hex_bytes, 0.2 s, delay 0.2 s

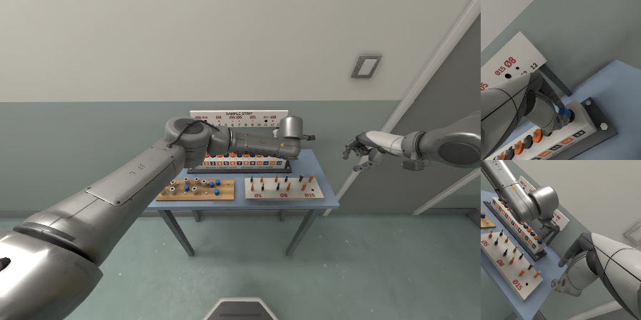R 355 363 372, -7 98 19, -34 -21 92, 17, tips 15 28 134, 17 73 135, 7 47 80, -11 44 72. L 185 502 593, -1 100 6, 1 6 -100, 5, tips 16 -35 134, 17 -65 136, 7 -49 68, -11 -47 61. Base. Head 0 43. Camera 594, 0 69 72, 100 0 0

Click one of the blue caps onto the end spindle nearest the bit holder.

800800800800800800D6380080080080080080080080080080080080080180383F800800800FFF8008008008008008008008008008008017F3800800800800800
